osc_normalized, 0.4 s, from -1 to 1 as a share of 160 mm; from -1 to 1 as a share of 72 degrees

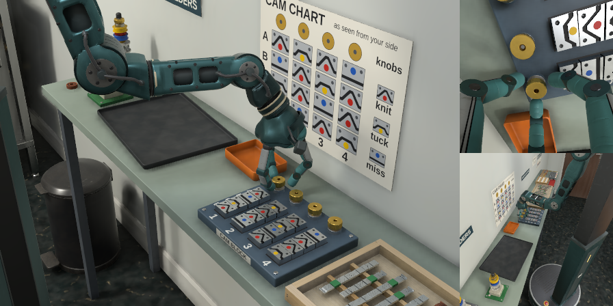R 479 91 52, 0 0 -100, -99 12 0, 35, tips 0 -26 153, 22 13 152, -22 13 152. Base. Camera 462 -976 729, -7 86 -50, 100 7 -1

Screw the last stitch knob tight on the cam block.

[0.000, 0.000, 0.000, -0.001, -0.001, -0.113, 0.90, 0.000, 0.073, -0.024, -0.084, -0.050, -0.030, 0.085, -0.049, -0.030, 0.000, 0.000, 0.000]
